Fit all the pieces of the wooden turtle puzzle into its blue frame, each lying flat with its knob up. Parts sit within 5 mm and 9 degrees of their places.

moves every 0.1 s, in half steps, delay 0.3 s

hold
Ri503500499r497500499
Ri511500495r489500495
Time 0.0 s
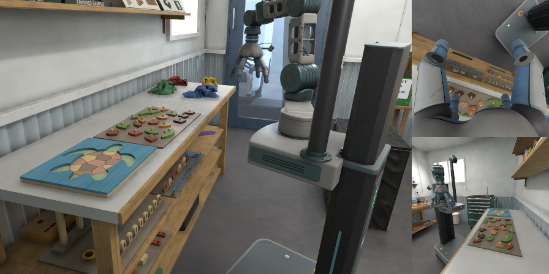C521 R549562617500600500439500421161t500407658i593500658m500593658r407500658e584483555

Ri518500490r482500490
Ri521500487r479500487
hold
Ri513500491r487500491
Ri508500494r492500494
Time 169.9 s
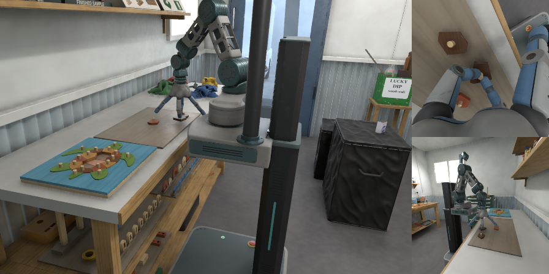C521 R467612622500600500494500400005t500489655i618500644m500512655r382500643e503492594

R458486419500516498500t500521486i493500505r507500505
R451492407500520500500i493500505r507500504
R447496400498522500500i494500504r507500504
R447498398498522500500i497500501r506500503e473500471
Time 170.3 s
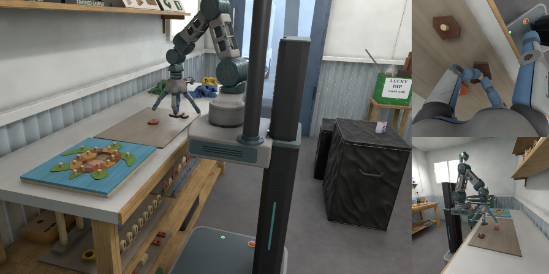C521 R462605612500600500486500401005t500489655i610500649m500512655r390500649e505488587

R447500398498522500500i502500499r506500503
R449500401498522500500i501500499r505500503
R447500400500520500500i498500501r504500502
R447500398500520500500i499500500
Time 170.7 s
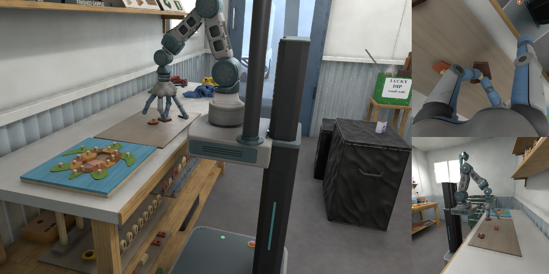C521 R450605590500600500471500404005t500489655i604500653m500512655r398500653e499487580

R447500398498522502500i498500501
R447500400498522502500i498500501
R447500400498522500500i496500502
R449500401500522500500
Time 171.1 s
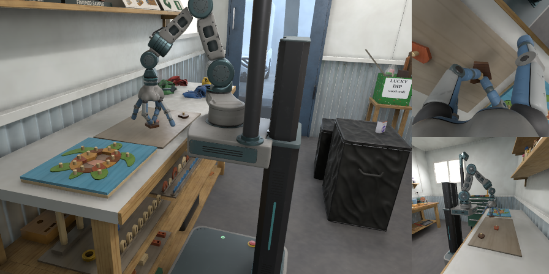C521 R438605566500600500454500411005t500489655i604500653m500512655r402500656e487488571

R449500401500520500500e449518457
R447500400498520500500
R449500401498522500500i498500501
R447500400500522502500
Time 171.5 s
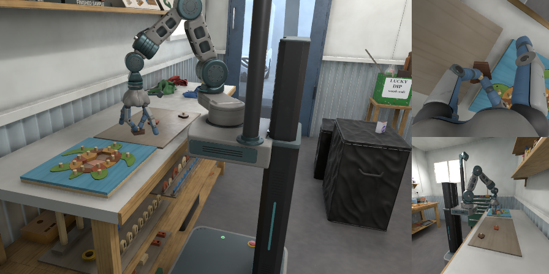C521 R426605544500600501440501420005t500489655i600500655m500512655r403500656e476490562

R447500398500520502500
R449498401498520502500
R447500400498522500500
R447500400500522500500
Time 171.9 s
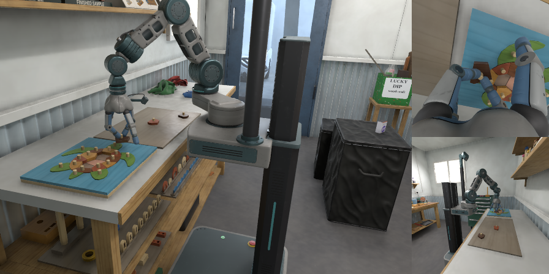C521 R416605525500600501430501429005t500489655i599500655m500512655r403500656e467493553

R451500407500520502500
R456500415500518502500
R466502433500514502500
R473506449498510502500e477524467
